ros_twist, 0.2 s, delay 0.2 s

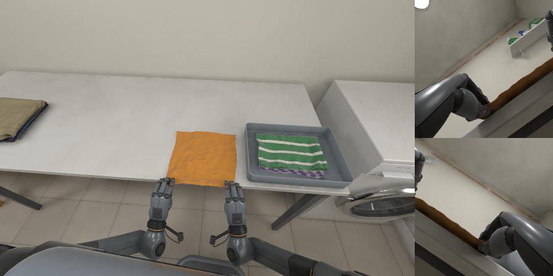R 417 -25 814, 96 20 -17, 17 4 98, 0, tips 17 43 123, 24 54 126, 6 53 126, -13 47 121. L 398 195 818, 99 1 -16, -16 2 -99, 0, tips 16 -38 125, 24 -51 125, 6 -50 125, -13 -48 121. Base. Head 9 52. Camera 124 12 1467, 61 9 -78, 15 -99 0

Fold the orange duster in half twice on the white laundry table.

right_twist: {linear: {x: 0.002, y: 0.005, z: 0.082}, angular: {x: -0.12, y: 0.47, z: -0.03}}
right_gripper: {position: 0.000}
right_thumb: {thumb_x: 0.000, thumb_y: 0.000, thumb_z: 0.000}
right_index: {index_x: 0.000, index_y: 0.000, index_z: 0.000}
right_middle: {middle_x: 0.000, middle_y: 0.000, middle_z: 0.000}
right_ring: {ring_x: 0.000, ring_y: 0.000, ring_z: 0.000}
left_twist: {linear: {x: 0.003, y: 0.002, z: 0.085}, angular: {x: 0.01, y: 0.48, z: 0.00}}
left_gripper: {position: 0.000}
left_thumb: {thumb_x: 0.000, thumb_y: 0.000, thumb_z: 0.000}
left_index: {index_x: 0.000, index_y: 0.000, index_z: 0.000}
left_middle: {middle_x: 0.000, middle_y: 0.000, middle_z: 0.000}
left_ring: {ring_x: 0.000, ring_y: 0.000, ring_z: 0.000}
cmd_vel: {linear: {x: 0.000, y: 0.000}, angular: {z: 0.00}}
head: {pan: 0.00, tilt: 0.00}
